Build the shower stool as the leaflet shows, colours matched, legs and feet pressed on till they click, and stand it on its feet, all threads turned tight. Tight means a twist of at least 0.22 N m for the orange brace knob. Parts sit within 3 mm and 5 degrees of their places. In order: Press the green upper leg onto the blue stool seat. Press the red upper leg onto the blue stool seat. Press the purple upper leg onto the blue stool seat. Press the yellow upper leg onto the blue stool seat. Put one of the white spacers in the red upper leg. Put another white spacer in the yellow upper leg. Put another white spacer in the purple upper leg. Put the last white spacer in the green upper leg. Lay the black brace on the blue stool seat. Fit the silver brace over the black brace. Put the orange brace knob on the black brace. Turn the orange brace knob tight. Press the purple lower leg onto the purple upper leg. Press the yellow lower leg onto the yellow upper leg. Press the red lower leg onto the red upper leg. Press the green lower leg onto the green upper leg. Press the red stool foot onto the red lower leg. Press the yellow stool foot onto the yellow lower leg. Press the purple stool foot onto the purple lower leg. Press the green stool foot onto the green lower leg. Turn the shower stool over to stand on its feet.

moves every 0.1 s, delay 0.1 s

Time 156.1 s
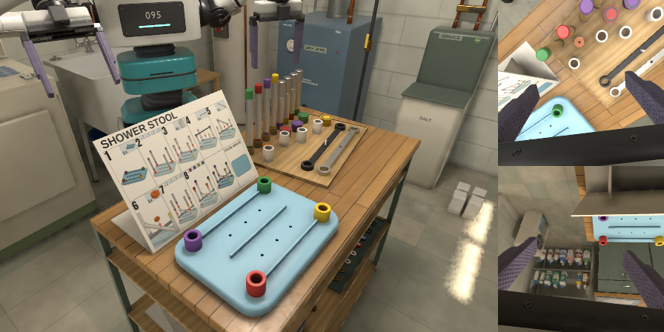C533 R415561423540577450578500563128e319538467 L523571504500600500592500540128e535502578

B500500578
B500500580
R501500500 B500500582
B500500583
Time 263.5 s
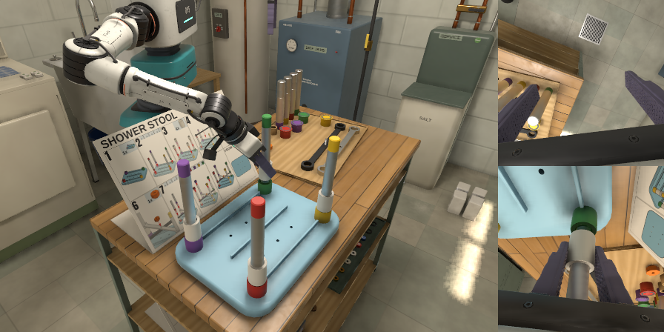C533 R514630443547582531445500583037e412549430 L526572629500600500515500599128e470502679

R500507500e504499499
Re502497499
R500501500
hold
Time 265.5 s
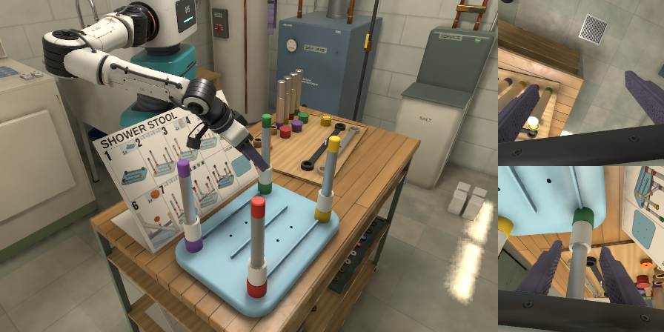C533 R506617438549582529448500585060e400545431 L526572629500600500515500599128e470502679

R486450508501515499500e469496508
R492450514501516499500e478500507
R497451520501515499500
R504455526501515499500
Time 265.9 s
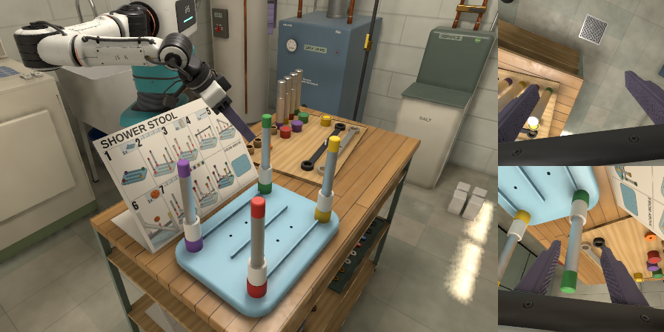C533 R499595441556581518468501595060e387542434 L525571629500600500515500599128e470502679

R511460530501516499500
R519466534501516498500
R525471536501515498500
R530476537501515499500
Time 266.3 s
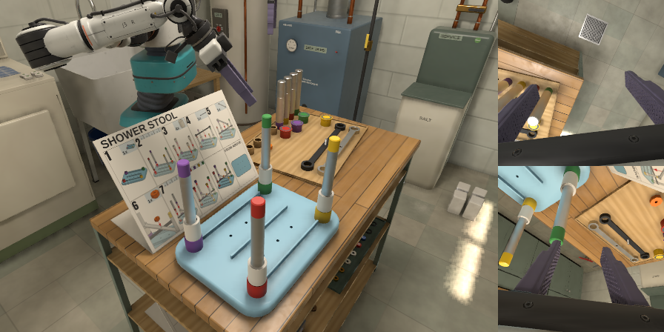C533 R504577453560580505491501600060e392542433 L525572629500600500515500599128e470502679

R533480537500516499500
R533482537500516498500
R533482538500516498500e578495511
R531482538500516498500e578488522
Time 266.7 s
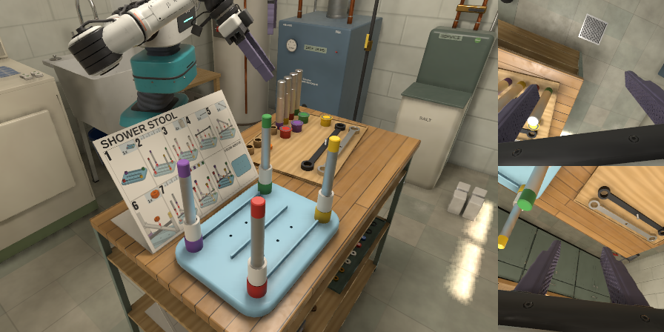C533 R517567469561578490515501599060e423543430 L526572629500600500515500599128e470502679

R530481538500515498500
R526481536500512498500
R522483533500508499500e544480530
R515487524500504499500e525478522
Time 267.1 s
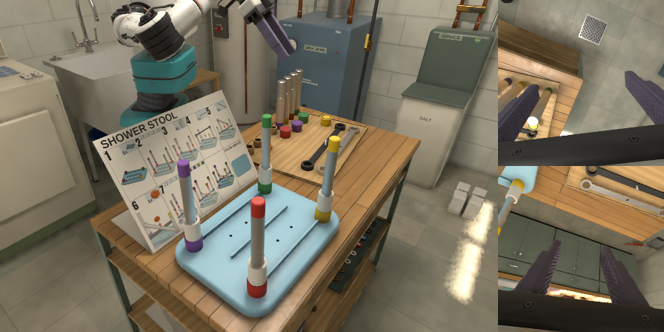C533 R530559485559577477536500593060e454537442 L526572629500600500515500599128e470502679

R509492514e509482511
R504497506500500500500e502490504
R501499502
hold
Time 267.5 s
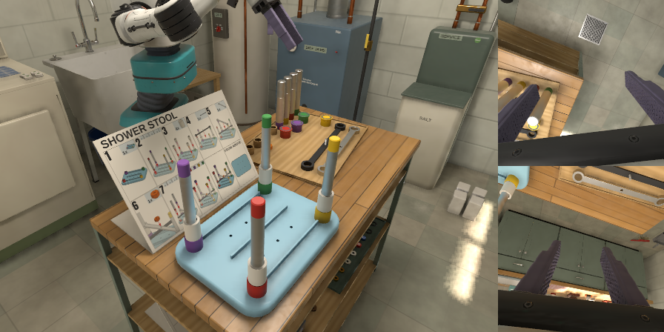C533 R535555493559577474540501592060e461529448 L525572629500600500515500599128e470502679

hold
B500500502
B500500508
B500500518
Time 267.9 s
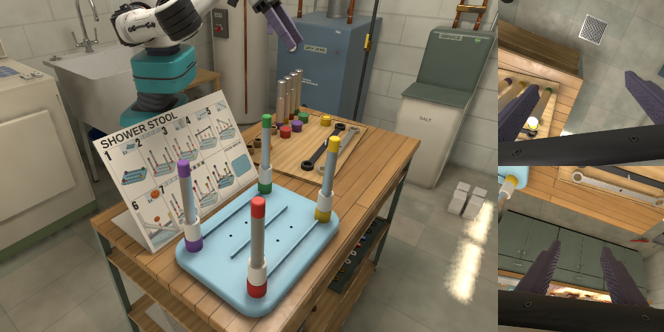C533 R535555493559577474540500592060e462529449 L525571630500600500515500599128e469502679

B500500528
R500500502 B500500537
L499500501 B500500545
R501500501 B500500552
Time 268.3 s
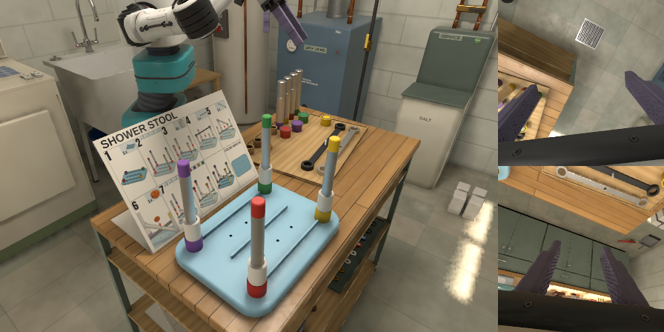C533 R542555506561577480531500595060e471529453 L519572640500600500505500600128e460502684

B500500559
L500500501 B500500566
B500500571
B500500574
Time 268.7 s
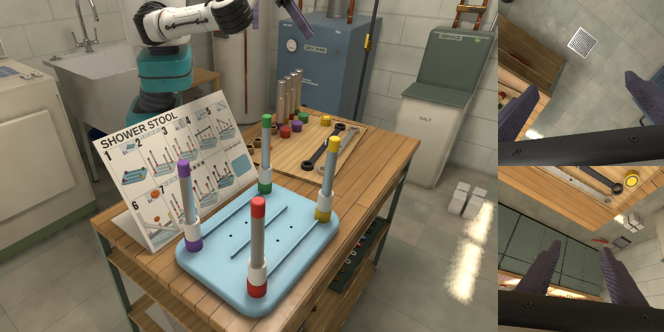C533 R552555532563577492512501599060e491529466 L504571660500600500487500599128e439502691

B500500577
B500500580
B500500581
B500500580
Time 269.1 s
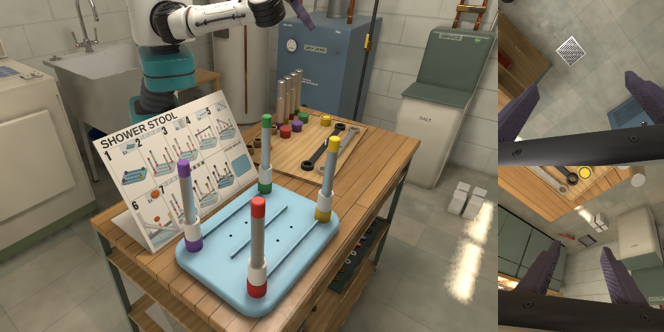C533 R556555566564577507488501599060e513529488 L479572679500600500463500593128e409502694

B500500578
B500500575
B500500572
B500500567
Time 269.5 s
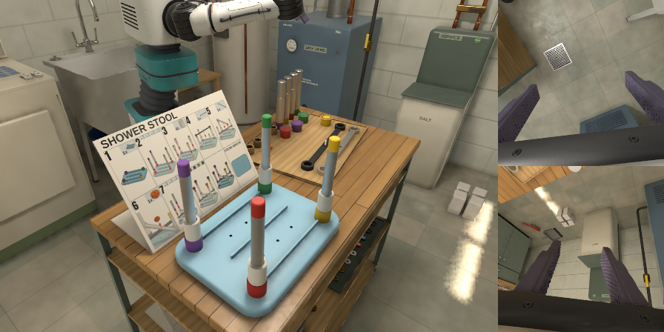C533 R553555601560577522466501594060e529529515 L451572692500600500443500582128e380502691

B500500561
B500500554
B500500547
B500500539
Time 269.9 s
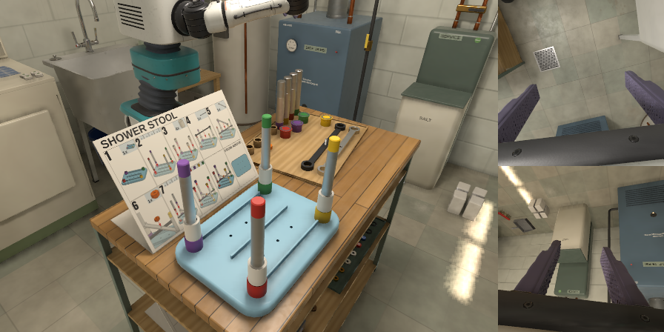C533 R545555626555577532449501586060e537529538 L428572698500600500429500570128e357502683

L501500500 B500500530
R500500499 B500500521
B500500511
R501500499 L501500499 B504500503
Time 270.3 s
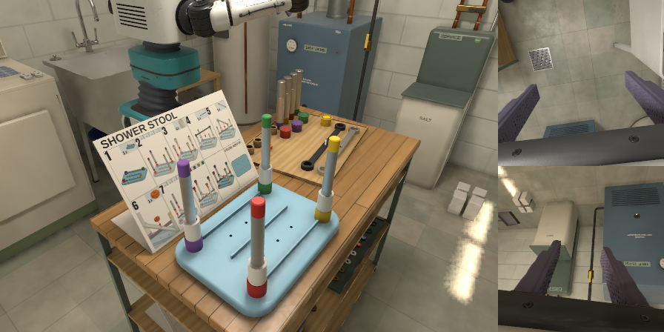C533 R539555637553577537442501582060e540529551 L418572699500600500423500564128e347502677

R501500499 B515500500
B530500500
B541500500
B541500500
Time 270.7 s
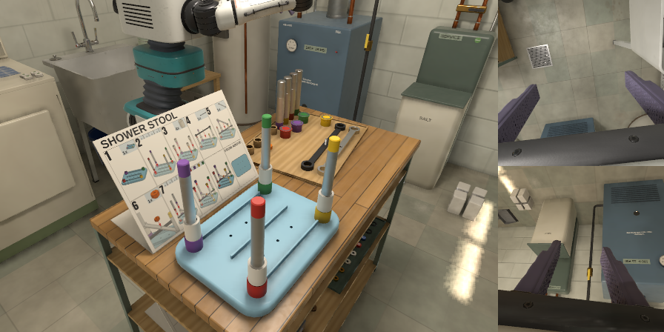C533 R545555643553577537442500581060e544529556 L423571705500600500423500564128e350502681

B531500501
B515500500
B502500493
B497500481
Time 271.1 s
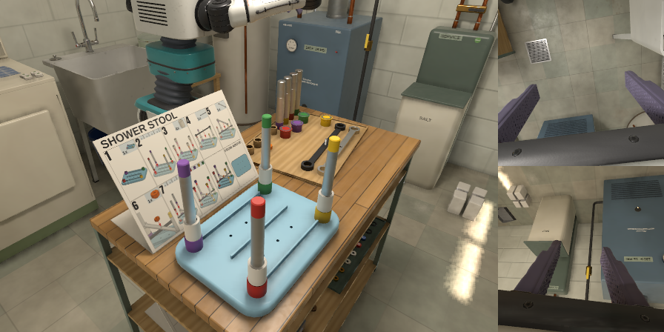C533 R553555652552577537442501582060e553529567 L431572715499600500423500564128e359502692

L501499499 B498500466
R502501499 B500500452
B501500442
L501500500 B501500434
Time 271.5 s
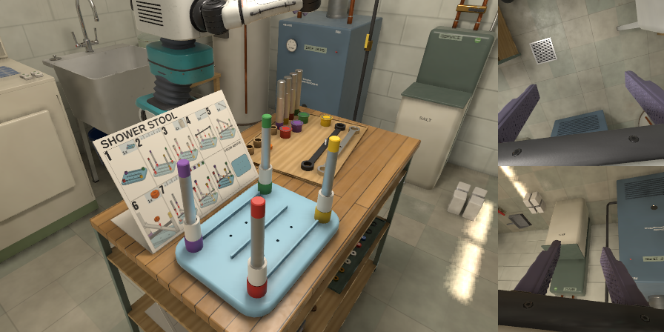C533 R559555636556577530452501588060e550529553 L446572712500600500431500572128e369502697

B500500430
R500500499 B500500429
B500500431
R500500500 B500500436
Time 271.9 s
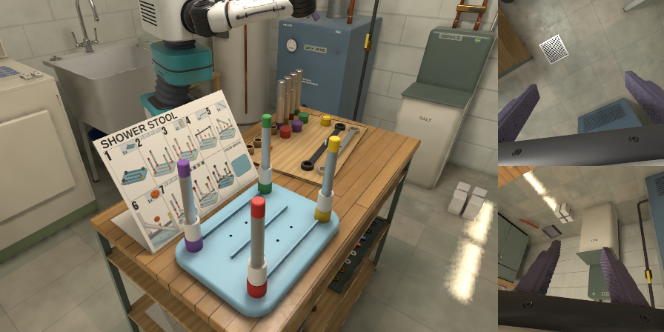C533 R567555605562577518472500596060e541530527 L473572704499600500448500585128e395502706

B500500445
B500500457
R500500501 B500500470
L499500501 B500500485
